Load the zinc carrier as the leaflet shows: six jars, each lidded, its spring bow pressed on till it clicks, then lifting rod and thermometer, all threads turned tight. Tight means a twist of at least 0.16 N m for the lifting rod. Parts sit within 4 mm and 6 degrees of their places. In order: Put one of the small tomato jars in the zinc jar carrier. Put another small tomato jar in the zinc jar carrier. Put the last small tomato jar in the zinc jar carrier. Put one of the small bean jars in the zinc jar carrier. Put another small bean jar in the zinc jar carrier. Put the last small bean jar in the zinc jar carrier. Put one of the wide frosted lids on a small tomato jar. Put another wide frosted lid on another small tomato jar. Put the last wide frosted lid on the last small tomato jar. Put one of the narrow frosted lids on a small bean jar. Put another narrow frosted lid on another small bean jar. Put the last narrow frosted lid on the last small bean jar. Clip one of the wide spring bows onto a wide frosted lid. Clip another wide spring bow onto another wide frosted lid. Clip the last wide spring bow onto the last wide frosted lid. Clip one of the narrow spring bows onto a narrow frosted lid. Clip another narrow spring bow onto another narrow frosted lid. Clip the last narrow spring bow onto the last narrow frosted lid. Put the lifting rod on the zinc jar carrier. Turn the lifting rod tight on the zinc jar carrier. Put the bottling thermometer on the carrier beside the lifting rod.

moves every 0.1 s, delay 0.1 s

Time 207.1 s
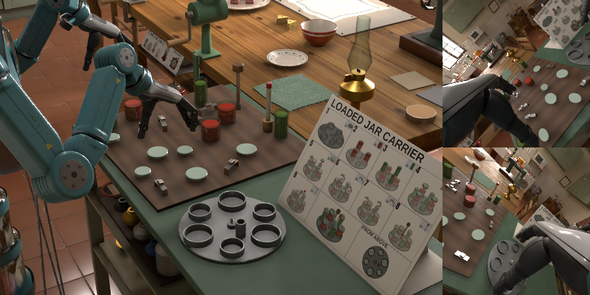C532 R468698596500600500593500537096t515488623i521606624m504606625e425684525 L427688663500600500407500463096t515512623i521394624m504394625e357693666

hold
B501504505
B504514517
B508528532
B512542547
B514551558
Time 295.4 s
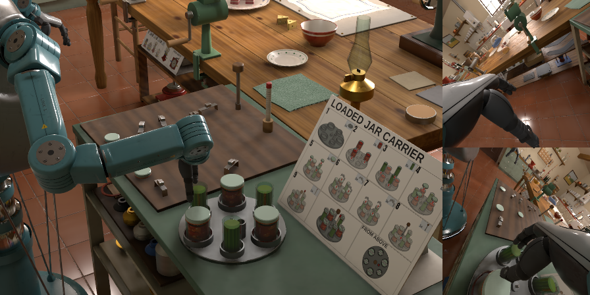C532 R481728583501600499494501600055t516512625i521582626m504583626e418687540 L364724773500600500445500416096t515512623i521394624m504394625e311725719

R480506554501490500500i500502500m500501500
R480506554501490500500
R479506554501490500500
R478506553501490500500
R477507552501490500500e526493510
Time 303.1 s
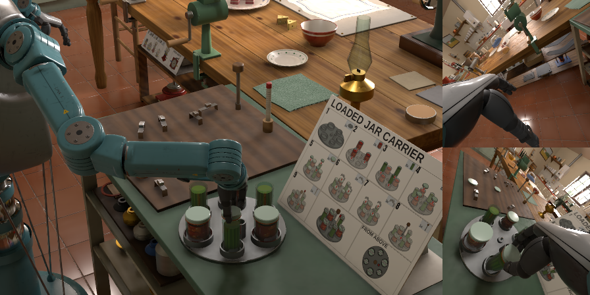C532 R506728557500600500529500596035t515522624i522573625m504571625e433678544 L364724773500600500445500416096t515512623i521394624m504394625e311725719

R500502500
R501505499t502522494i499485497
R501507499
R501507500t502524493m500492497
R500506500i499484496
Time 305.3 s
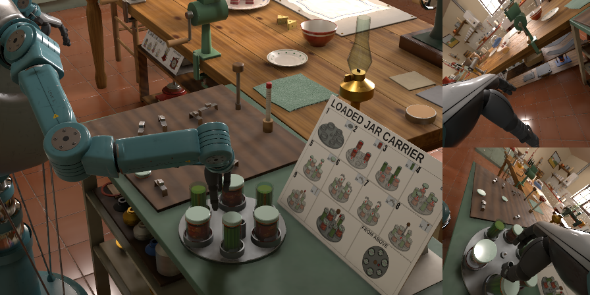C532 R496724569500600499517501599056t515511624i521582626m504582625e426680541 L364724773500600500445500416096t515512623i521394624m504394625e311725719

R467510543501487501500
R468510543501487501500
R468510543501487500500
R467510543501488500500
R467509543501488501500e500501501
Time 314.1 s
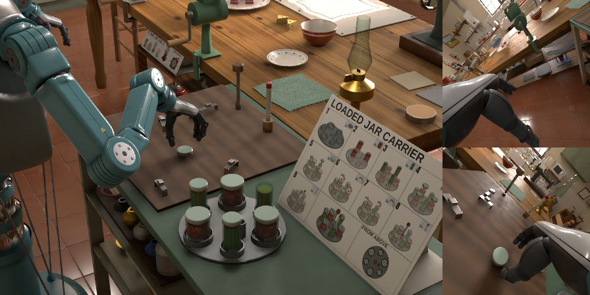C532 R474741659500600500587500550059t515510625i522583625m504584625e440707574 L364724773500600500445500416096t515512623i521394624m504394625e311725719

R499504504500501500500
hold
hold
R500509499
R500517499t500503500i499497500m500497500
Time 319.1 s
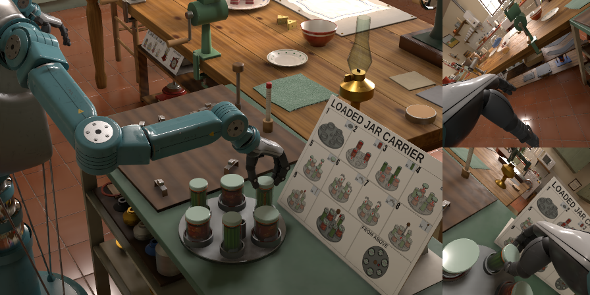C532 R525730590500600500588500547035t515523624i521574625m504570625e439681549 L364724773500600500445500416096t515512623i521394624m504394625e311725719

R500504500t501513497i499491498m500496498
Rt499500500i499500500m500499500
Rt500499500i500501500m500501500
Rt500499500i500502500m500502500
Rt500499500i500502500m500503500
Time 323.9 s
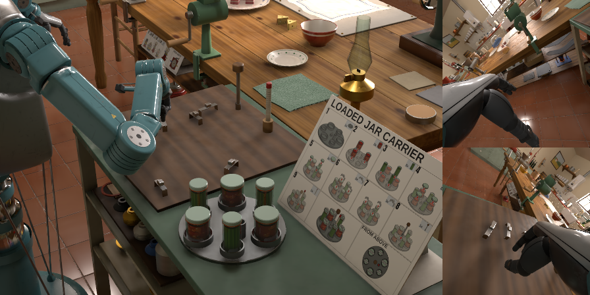C532 R455735672500600500518500598014t515526624i515567625m506543575e449700578 L364724773500600500445500416096t515512623i521394624m504394625e311725719

R469506536500488500500
R476507528501491500500
R483508519501494500500
R491507511
R496504505500499500500
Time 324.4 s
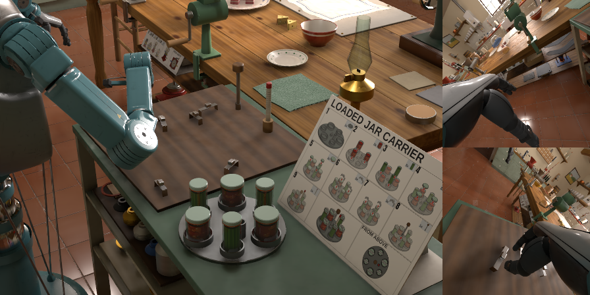C532 R441739690500600500499500600015t515525625i515568625m506543575e447709597 L364724773500600500445500416096t515512623i521394624m504394625e311725719

hold
hold
hold
R501508499
R501516499t500502500i500498500
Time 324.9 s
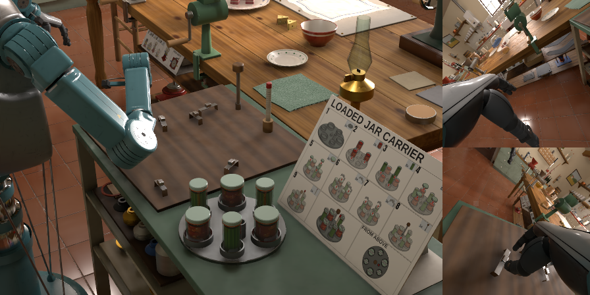C532 R440740690500600500499500600015t515525625i515568625m506543575e447710597 L364724773500600500445500416096t515512623i521394624m504394625e310725719

R501519500t501505499i501496499m500500499
R500516500t500501500i500499500
R500510500
Rt500499500
R500500500m500500501
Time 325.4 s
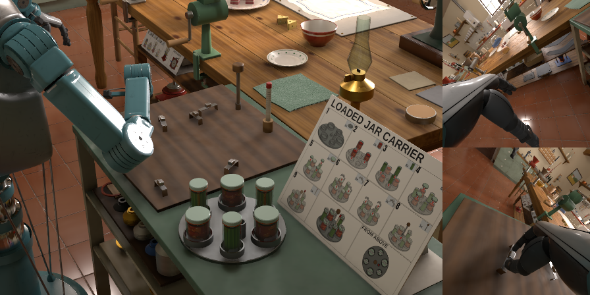C532 R441747690500600500499500600012t515528624i515566625m506543574e445711596 L364724773500600500445500416096t515512623i521394624m504394625e311725719

Rt500503500i500499500
Rt500505500i500496500
hold
Rt500504500i500496500
Rt500499500i500495500
hold
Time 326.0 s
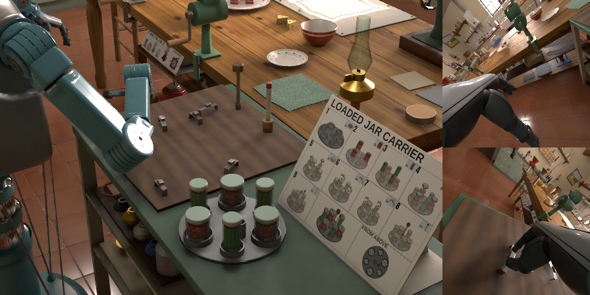C532 R441747690500600500499500600007t515531625i515563626m506543575e445711595 L364724773500600500445500416096t515512623i521394624m504394625e311725719

Rt500502499i500498499
Rt501508498i501496498m500500498
Rt501512497i501493498m500500497
Ri501493498
R501499499i501492498m500500497
R504492495500499501500m500500497
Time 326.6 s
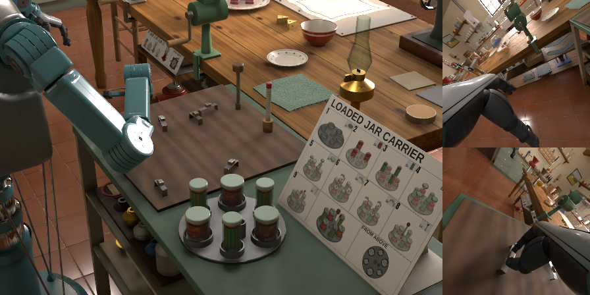C532 R441747690500600500499500600005t515532624i516561625m506544572e445711595 L364724773500600500445500416096t515512623i521394624m504394625e311725719

R508484489500498501500m500500497
R517480478500496500500
R525481467500495500500m500500497
R530485459500493500500
R533488455500492500500
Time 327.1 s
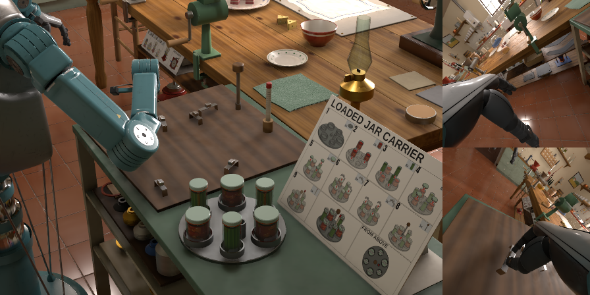C532 R449739679500600500492500600005t515533624i515561625m507544568e451701582 L364724773500600500445500416096t515512623i521394624m504394625e311725719

R534490454500492500500m500500497e505465458
R535491454500493501500
R534492454499493501500
R534491453499493500500m500501498
R534491453500492500500
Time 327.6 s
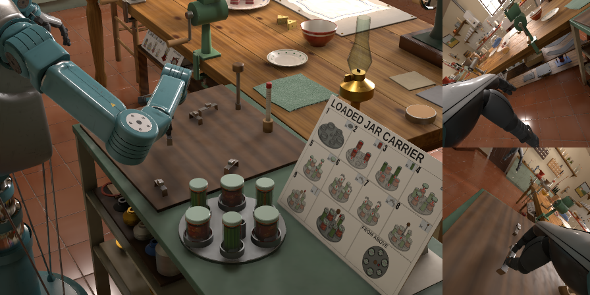C532 R465734658500600500480500598005t515533624i515561625m507544565e453685566 L364724773500600500445500416096t515512623i521394624m504394625e310725719

R534491454500492500500
R534492454499492500500
R534491454499492500500
R534491454500492500500
R534491454500492500500
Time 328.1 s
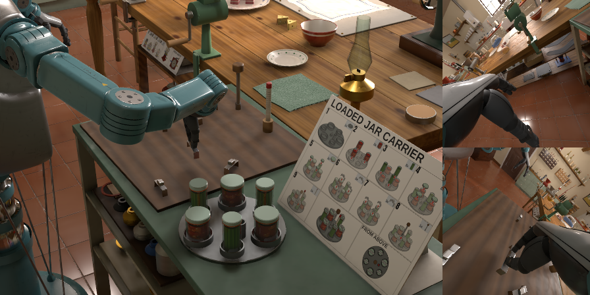C532 R482729633500600500467500594005t515533624i515561625m507545563e452667556 L364724773500600500445500416096t515512623i521394624m504394625e310725719

R534492454499492500500
R533493454499493500500
R531496457499493500500
R527500462499494500500
R519505473499495500500
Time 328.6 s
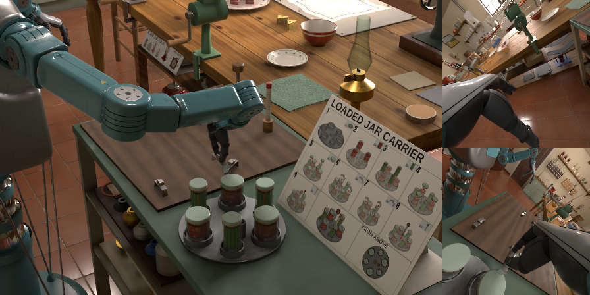C532 R500725610500600501455499589005t515533624i515561625m507545563e453668557 L364724773500600500445500416096t515512623i521394624m504394625e310725719

R511509484
R504507493498498500500
R501503498
hold
hold
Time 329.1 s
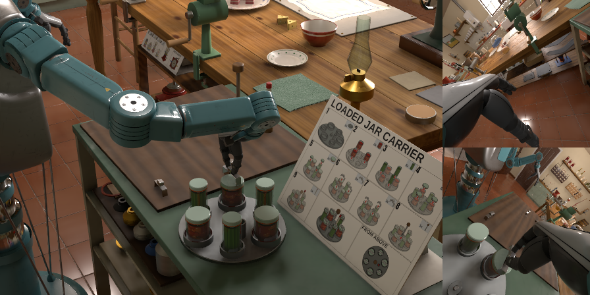C532 R505727602500600500450500587005t515533624i515561625m507545563e455673562 L364724773500600500445500416096t515512623i521394624m504394625e310725719

hold
R500501500500501500500
R500502500500502500500
R501504500
R501505500
R500506500
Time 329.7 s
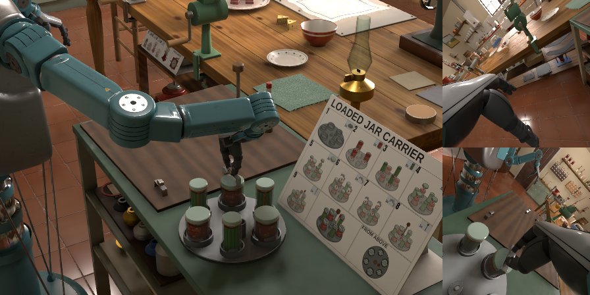C532 R506729602500600499452500588005t515533624i515561625m507545563e455673562 L364724773500600500445500416096t515512623i521394624m504394625e310725719

R499506500
R499506500
R500506500
R500506500
R500506500
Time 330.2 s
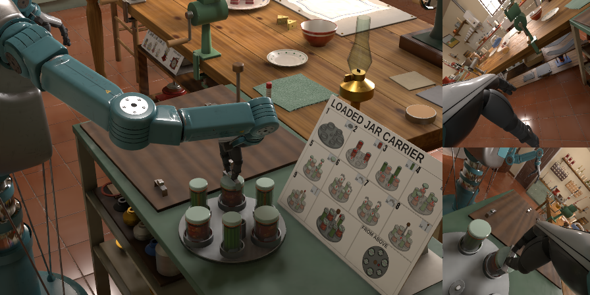C532 R505732601500600500452500587005t515533624i515561625m507545563e455675562 L364724773500600500445500416096t515512623i521394624m504394625e310725719

R500506500
R501506500
R500507500
R500509499
R500512499500500500500
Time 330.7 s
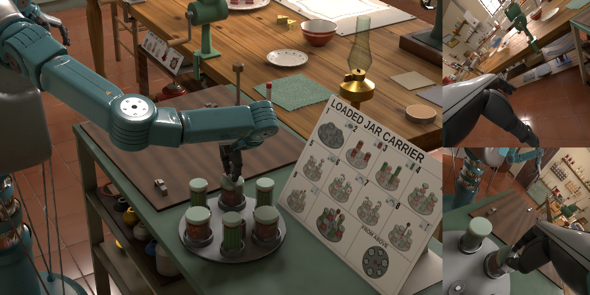C532 R506733602500600500452500588005t515533624i515561625m507545563e455676563 L363724773500600500445500416096t515512623i521394624m504394625e310725719

R500514499
R500516500
R502501500500500500500
R501501499
hold
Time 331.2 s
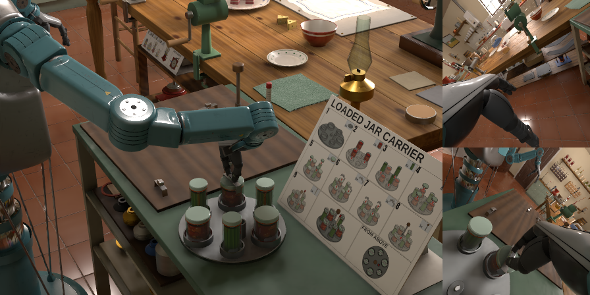C532 R506733602500600501452500588005t515533624i515561625m507545563e455676563 L363724773500600500445500416096t515512623i521394624m504394625e310725719

hold
R500502500499500500500
hold
R500500500500500500500
hold
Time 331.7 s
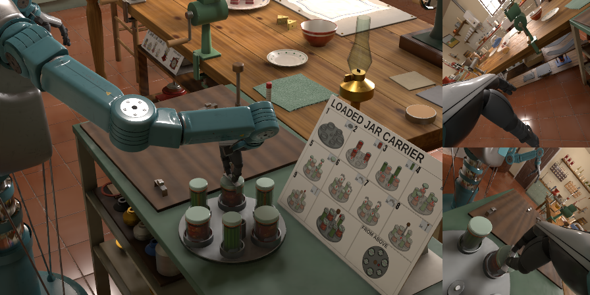C532 R506733602500600500452499588005t515533624i515561625m507545563e455676563 L364724773500600500445500416096t515512623i521394624m504394625e310725719

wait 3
Rt500504499i501496499
R500501499499500500500t499500500i500499500
Rt500499500i500501500
Rt500498500i500502500
hold
hold
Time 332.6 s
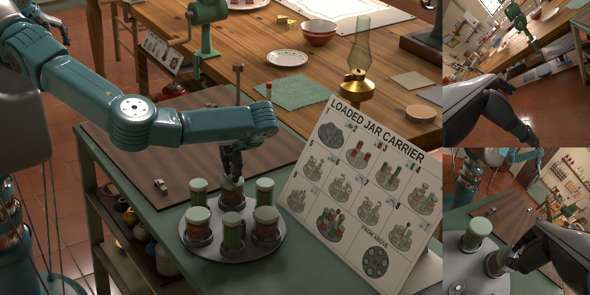C532 R506733602500600500452500588008t515531624i515563625m507545563e455676563 L364724773500600500445500416096t515512623i521394624m504394625e310725719

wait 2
R498496502t500497500i499504500
R496487506i499505500
R492482516500501500500m500500502
R485484531500503500500i500501500m500500503
R478492543500503500500t500498500i500501500m500498506
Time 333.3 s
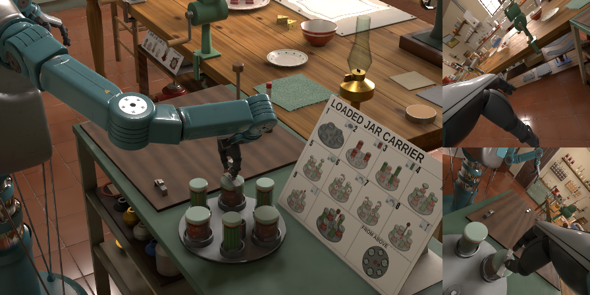C532 R504729605500600500452500588014t515528624i515568625m507545563e454673561 L364724772500600500445500416096t515512623i521394624m504394625e310725719

R474499549501503500500m500500505
R473503552501503500500m500501504
R473505552501504500500m499501504
R474506553501504500500m500500502
R473506552501503501500m500500502
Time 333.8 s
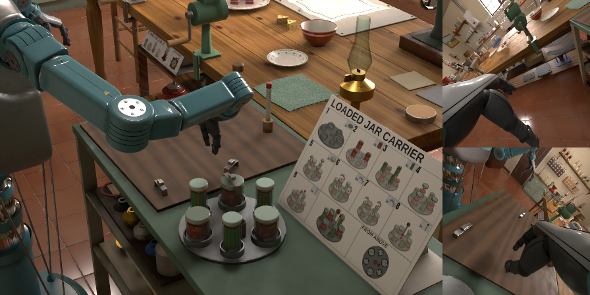C532 R491728629500600499458501591016t515526624i515569625m507545570e453676561 L364724773500600500445500416096t515512623i521394624m504394625e310725719

R473506552501503500500m500500502
R474506552501504500500
R473506552501504500500
R473506552501503500500m500499501
R473506552500503500500
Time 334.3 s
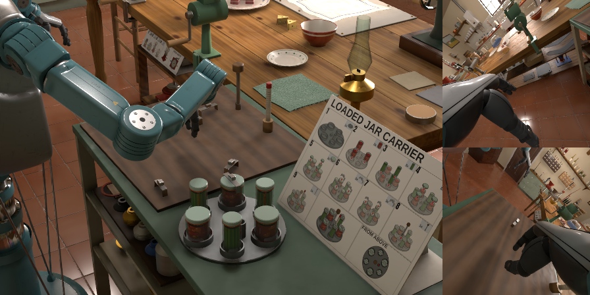C532 R476732659500600500464500593016t515526624i515569625m506544573e456691577 L364724773500600500445500416096t515512623i521394624m504394625e310725719

R474506551500503500500
R473506551501503500500m500500501
R473506551501503500500
R475507549501503500500
R477508545500503500500
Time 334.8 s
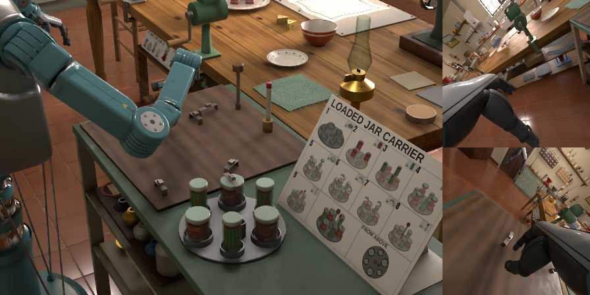C532 R462735686500600500469500595015t515526624i515569625m506543574e455701598 L364724773500600500445500416096t515512623i521394624m504394625e310725719

R481508536500503500500
R487508525
R493508513501501499500
R497504505
hold
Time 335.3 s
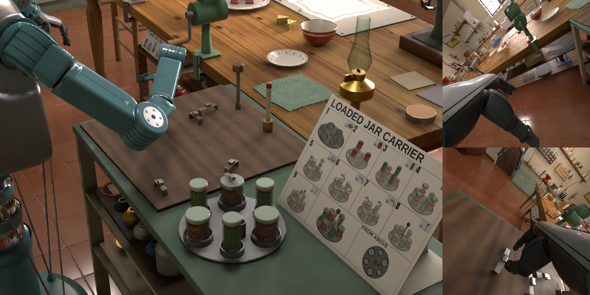C532 R455739699500600500472500596015t515526624i515569625m506543574e453704608 L364724773500600500445500416096t515512623i521394624m504394625e310725719

hold
hold
R501509500
R501517500t500501500i500497500
R500519499t501503499i501495499m500500499
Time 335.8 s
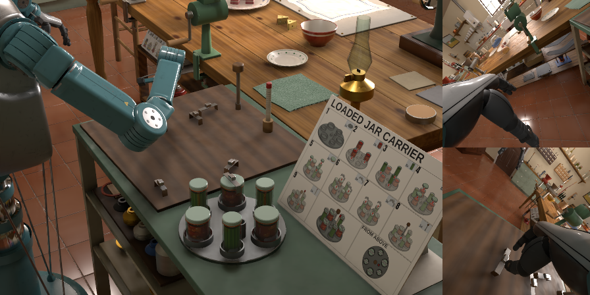C532 R455741700500600500472500596015t515526624i515569625m506543574e453704608 L364724773500600500445500416096t515512623i521394624m504394625e310725719

R500515500t500501500i500498500m499500500
R500509500t501502500i501497500
Rt501506499i501494499m500500498
Rt500499500i500501500m501500500
Rt500500501i499499500m500500501
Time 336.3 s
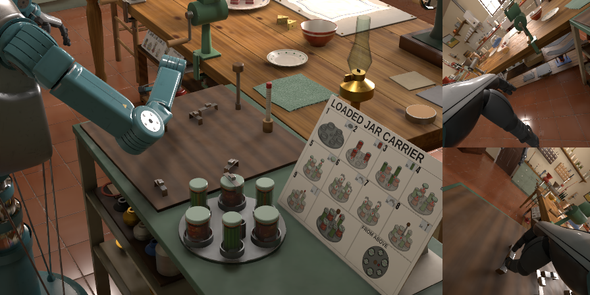C532 R455747700500600500472500596008t516531623i516563625m506543573e451706608 L364724773500600500445500416096t515512623i521394624m504394625e310725719

Rt500501501i499502501
Ri500501500
Rt500505500i500502500
Rt500505500
hold
Rt500505500
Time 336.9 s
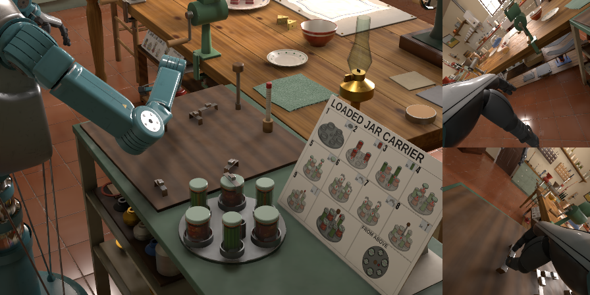C532 R455747700500600500472500596006t515534625i516566625m506543575e451706608 L364724773500600500445500416096t515512623i521394624m504394625e310725719

Rt500503500
Rt500503499i500496499m500500499
Rt500506498i501491498m500500497
R500499500t500508497i501490498
R501491497500502501500i501491498m500500497
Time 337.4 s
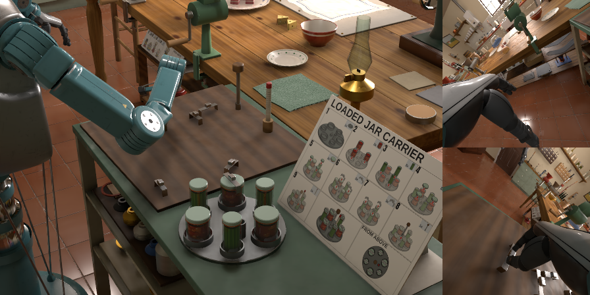C532 R455747700500600500472500596003t515536624i516565625m506543573e451706608 L364724773500600500445500416096t515512623i521394624m504394625e310725719

R504481493500505500500t501509497m500500497
R509478484500510500500m500500497
R514480476500515500500m500500497
R516485470500518500500
R516488469500520500500m500500497
